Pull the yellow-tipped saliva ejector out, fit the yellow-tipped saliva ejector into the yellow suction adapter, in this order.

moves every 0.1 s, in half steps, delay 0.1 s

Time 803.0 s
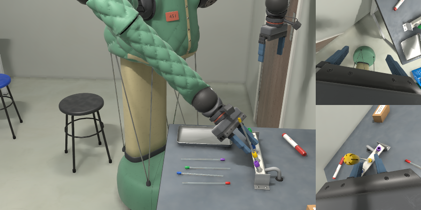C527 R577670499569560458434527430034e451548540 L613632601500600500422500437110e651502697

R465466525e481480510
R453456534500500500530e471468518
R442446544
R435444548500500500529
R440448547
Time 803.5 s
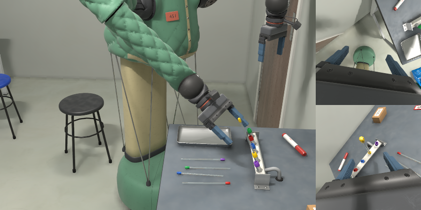C527 R565660507569559458434527430096e440539545 L613632601500600500422500437110e651502697

R449456543
R462468532e478472522
R477478519e495480511
R491488510e501494502
R497494505e507504496 L501498502
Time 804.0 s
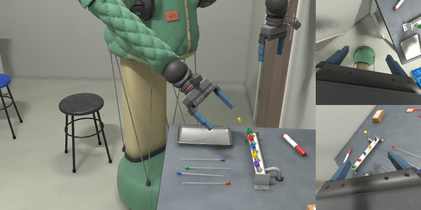C527 R554652516569559458434527430110e427531553 L613632601500600500422500437110e651502697

Re510506494
hold
hold
hold
hold
R503494503
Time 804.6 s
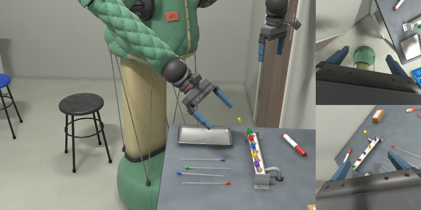C527 R554651516569559458434527430110e426530554 L613632601500600500422500437110e651502697

hold
hold
hold
hold
hold
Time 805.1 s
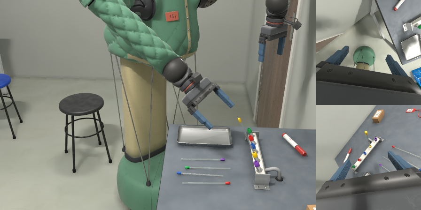C527 R554651516569559458434527430110e426530554 L613632601500600500422500437110e651502697

hold
hold
hold
hold
hold
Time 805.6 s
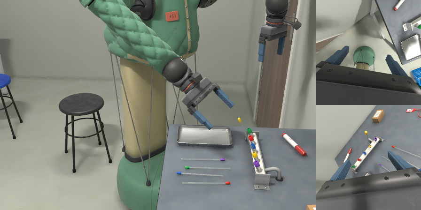C527 R554651516569559458434527430110e426530554 L613632601500600500422500437110e651502697

done
